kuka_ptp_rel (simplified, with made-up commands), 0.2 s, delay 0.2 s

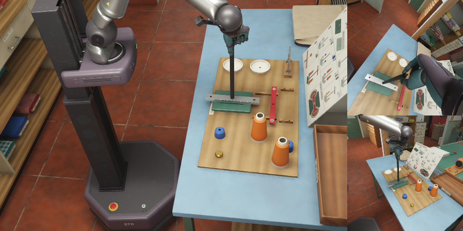R joints 7 34 -26 83 50 83 -120, 530 -94 273, -1 0 -100, 25 97 -1, 3, tips 15 33 124, 16 58 125, 6 44 71, -10 40 62, -21 40 56. Torso joints 774. Base. Camera 465 -1248 1186, -10 68 -73, 99 3 -11

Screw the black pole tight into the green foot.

PTP_REL {A1 -8.50, A2 -4.96, A3 -5.07, A4 7.33, A5 0.11, A6 -15.75, A7 17.67}
GRIP(0.0)
SET_middle({middle_x 0.0, middle_y 0.0, middle_z -1.0})
SET_ring({ring_x 0.1, ring_y 0.0, ring_z -0.9})
SET_little({little_x -0.6, little_y -0.1, little_z -1.5})
